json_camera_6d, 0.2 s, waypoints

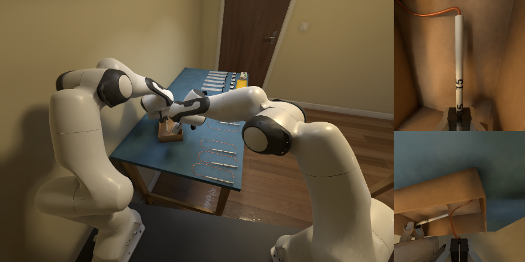R -132 -32 925, -52 55 65, -17 68 -71, 1. L -218 -90 1072, 27 64 72, -95 28 11, 7. Camera 1519, 0 -72 -69
{"right": {"position": [-0.132, -0.032, 0.925], "rotation": [0.839, 0.480, 0.255, -0.173, 0.680, -0.713], "gripper": 0.001}, "left": {"position": [-0.218, -0.090, 1.072], "rotation": [0.130, 0.713, -0.689, -0.955, 0.278, 0.108], "gripper": 0.007}}

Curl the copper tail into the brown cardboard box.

{"right": {"position": [-0.130, -0.010, 0.949], "rotation": [0.843, 0.476, 0.251, -0.172, 0.681, -0.712], "gripper": 0.000}, "left": {"position": [-0.218, -0.090, 1.072], "rotation": [0.129, 0.712, -0.690, -0.955, 0.277, 0.108], "gripper": 0.000}}
